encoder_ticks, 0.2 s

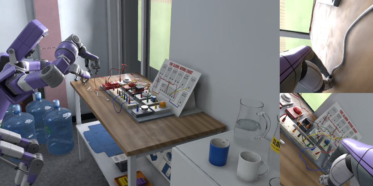R joints 157 59 -85 109 79 -99 40, 521 -277 1067, 0 -25 -97, 100 1 0, 6, tips 15 32 125, 16 62 125, 7 43 74, -10 40 66. L joints 108 49 -78 101 25 -92 34, 623 321 815, 1 67 -74, -100 2 0, 1, tips 14 -36 124, 16 -60 126, 7 -44 66, -10 -42 59. Torso joints 267. Base. Camera 43 -1821 1552, 43 83 -36, 89 -46 1
3831,2718,1085,3287,2946,922,2499,6,15,32,125,16,62,125,7,43,74,-10,40,66,3281,2602,1163,3194,2330,1005,2434,1,14,-36,124,16,-60,126,7,-44,66,-10,-42,59,267,0,0,2048

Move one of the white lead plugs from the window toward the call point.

3831,2718,1085,3287,2946,922,2499,7,15,32,125,16,62,125,7,43,74,-10,40,65,3281,2602,1163,3194,2329,1006,2434,4,15,-33,124,15,-62,126,7,-44,65,-10,-42,59,267,0,0,2048
